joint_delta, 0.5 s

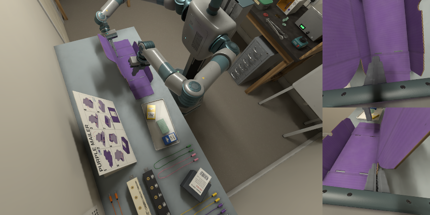R joints 71 62 -79 93 -46 59 -68, 608 -241 36, 4 83 -56, 99 -11 -8, 2. L joints 101 23 -96 112 -97 74 -7, 580 -8 89, 26 -18 -95, -95 12 -29, 0. Torso joints 589. Base. Camera 815 545 960, -28 -27 -92, -85 52 11

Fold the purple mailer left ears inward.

R497498496496491498497498 L453625478557278379472500 T499 B500500500
